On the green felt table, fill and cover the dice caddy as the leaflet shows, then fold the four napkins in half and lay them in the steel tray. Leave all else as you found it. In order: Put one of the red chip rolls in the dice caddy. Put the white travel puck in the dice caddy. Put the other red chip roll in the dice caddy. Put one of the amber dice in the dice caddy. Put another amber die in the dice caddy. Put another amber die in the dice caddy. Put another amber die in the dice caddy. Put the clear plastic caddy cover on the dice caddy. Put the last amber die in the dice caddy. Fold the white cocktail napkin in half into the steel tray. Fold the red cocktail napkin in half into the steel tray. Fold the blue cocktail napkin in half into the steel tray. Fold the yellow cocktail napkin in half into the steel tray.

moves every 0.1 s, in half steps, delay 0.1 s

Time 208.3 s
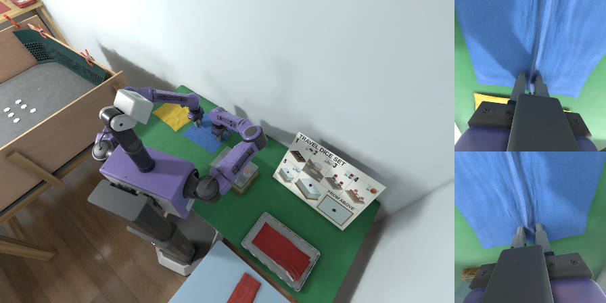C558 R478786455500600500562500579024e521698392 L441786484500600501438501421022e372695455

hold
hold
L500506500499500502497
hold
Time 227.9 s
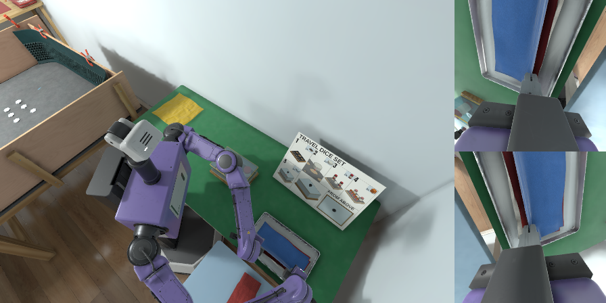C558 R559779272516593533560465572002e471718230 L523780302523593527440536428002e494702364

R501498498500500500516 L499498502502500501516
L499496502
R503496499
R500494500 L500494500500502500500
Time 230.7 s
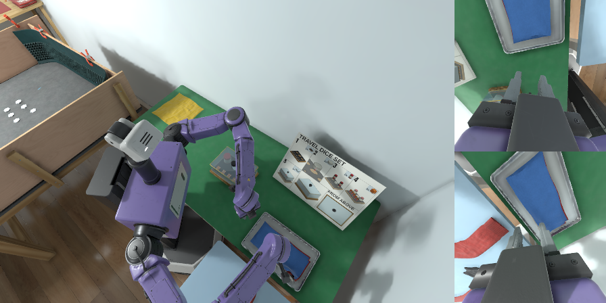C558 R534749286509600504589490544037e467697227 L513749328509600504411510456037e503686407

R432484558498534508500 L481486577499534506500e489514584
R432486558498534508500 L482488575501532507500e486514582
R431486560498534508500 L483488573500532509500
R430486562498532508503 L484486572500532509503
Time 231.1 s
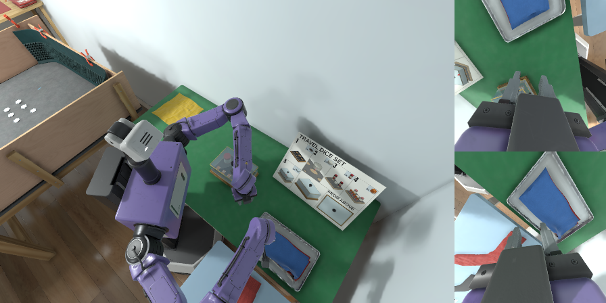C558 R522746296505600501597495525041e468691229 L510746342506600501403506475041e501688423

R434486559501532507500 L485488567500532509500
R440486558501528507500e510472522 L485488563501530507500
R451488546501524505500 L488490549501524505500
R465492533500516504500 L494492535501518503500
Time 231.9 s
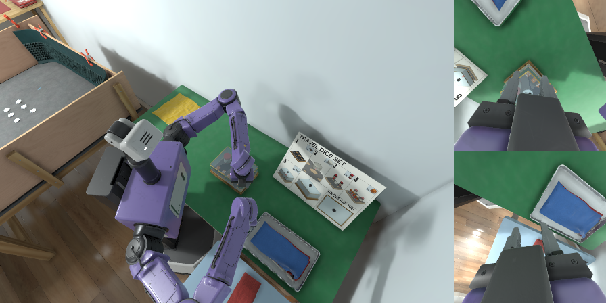C558 R507743310500600499600500499044e470682235 L507743357500600500400500501044e495691440

hold
hold
B500500502
B499500507
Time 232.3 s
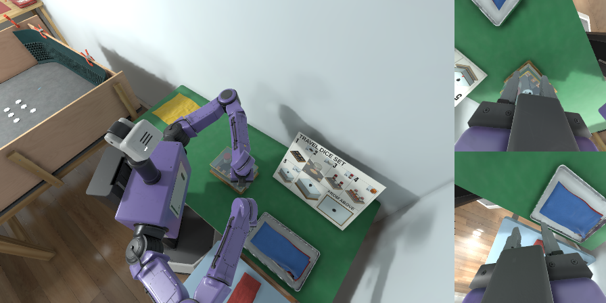C558 R507743310500600500600500500044e470682235 L507743357500600501400500501044e495691440

B499500514
B499500520
B498500525
B498500530
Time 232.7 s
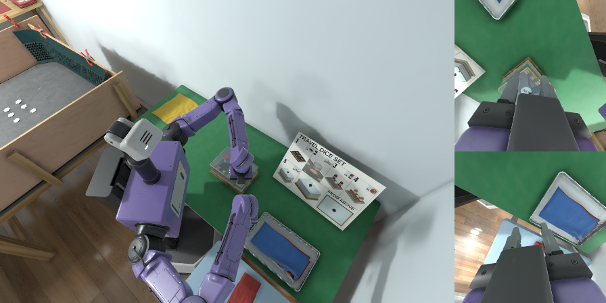C558 R508743314500600500600500504044e473682237 L506743361500600501400500497044e491691442

L499500502 B497500535
B497500541
R501500503 B497500546
B497500551
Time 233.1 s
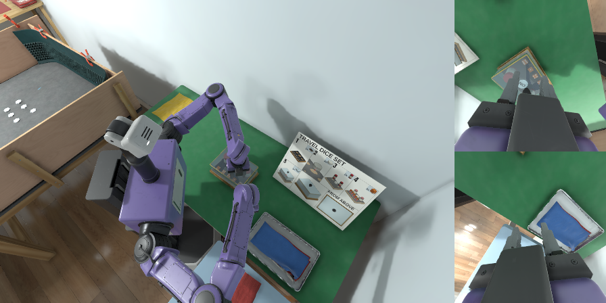C558 R509743325500600500599500514044e482682244 L502743371500600501401500486044e480691450

B496500555
B495500559
B495500563
B495500567
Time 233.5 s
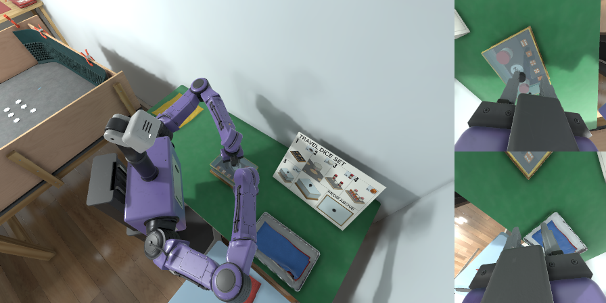C558 R510743342500600500595500530044e496682257 L495743386500600501405500470044e461691460

L499500502 B495500571
B494500575
B494500578
B494500581
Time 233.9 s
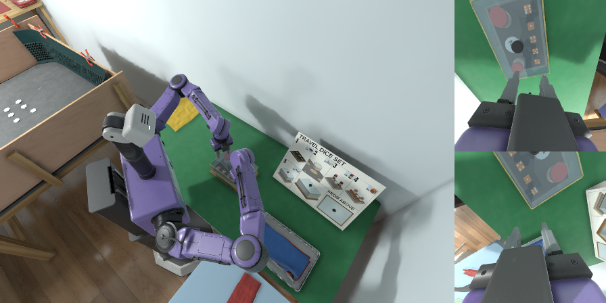C558 R506743362500600500587500549044e510682276 L483743403499600500413500451044e435691468

B494500584
B494499586
B494499588
B493499589
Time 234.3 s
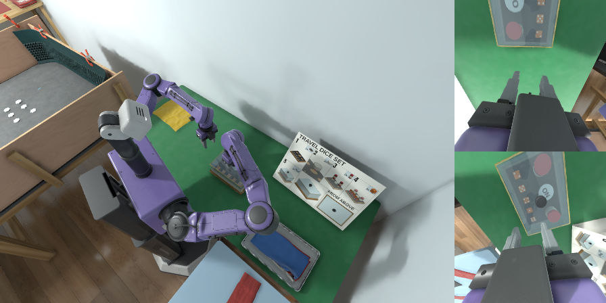C558 R496743385500600500573500569044e520682302 L464743419499600500427500432044e402691470

B493499590
B493499590
B493499591
R500500500500498500500 B493499591
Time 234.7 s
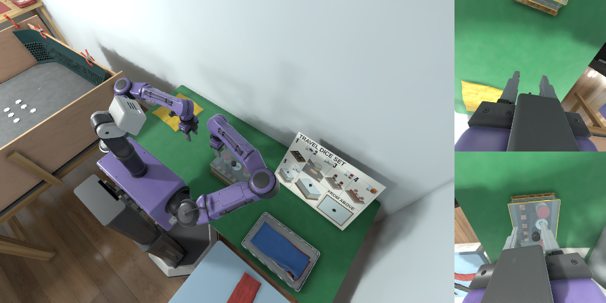C558 R480743406500600500553500585044e525682331 L440743430499600500447500415044e368691464

B494499591
B494499590
B493499589
B493499588
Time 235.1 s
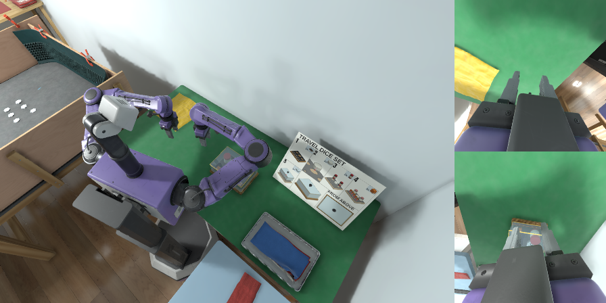C558 R459743422500600500528500596044e522682362 L414743435499600500471500404044e335691449

B494499586
B494499584
B494499581
B494499579
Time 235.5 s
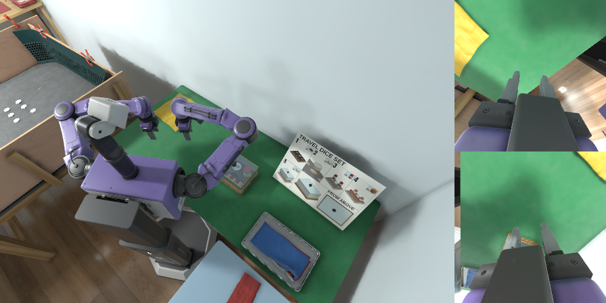C558 R436743432500600500504500600044e511682389 L389743433499600500495500400044e309691427

B495499576
B495499572
B495499568
B495499565
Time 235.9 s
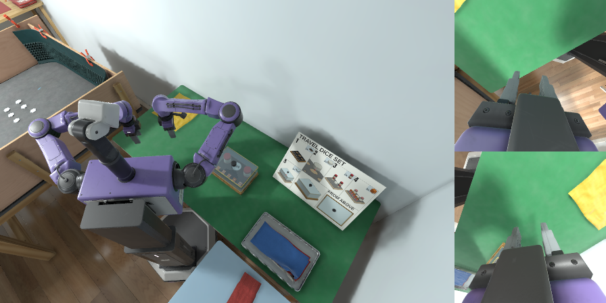C558 R415743435501600500482500598044e497682410 L368743427499600500517500401044e291691403

B496499561
B496499557
B497499552
L502500501 B497499547
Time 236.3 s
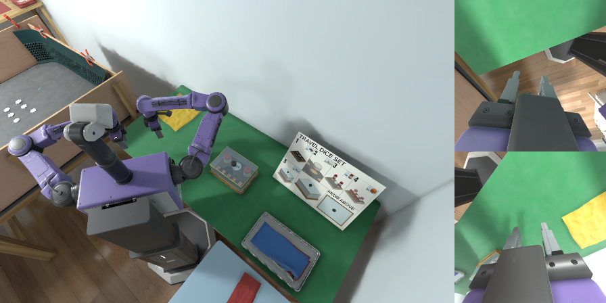C558 R397743435501600500465500594044e482682425 L353743418500600500534500406044e281691381

B497499542
R502500501500502500500 B497499538
B498499532
B499500526
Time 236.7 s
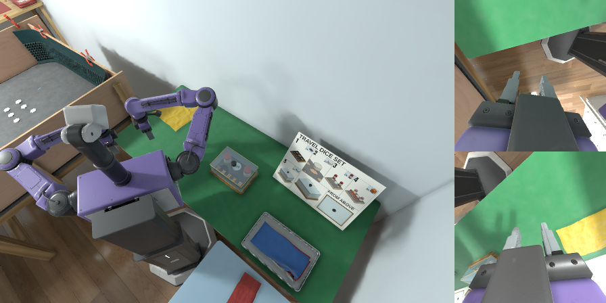C558 R385743433501600500455500589044e470682433 L343743411500600500545500410044e276691365

R502500501 L502500501 B499500521
Le499508502 B499500516
R503500499 B499500511
hold
